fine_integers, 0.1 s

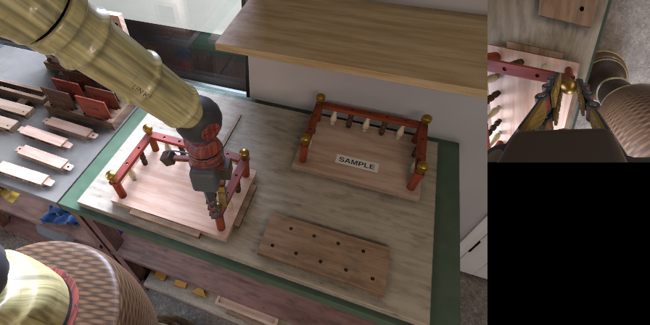R 316 -297 947, 0 0 -100, -100 1 0, 24. Camera -93 -439 1623, 62 11 -77, 11 -99 -5
31568,-29698,94685,22055,-22323,-33,2421

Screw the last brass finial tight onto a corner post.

31668,-29792,94724,16030,-27049,101,1448
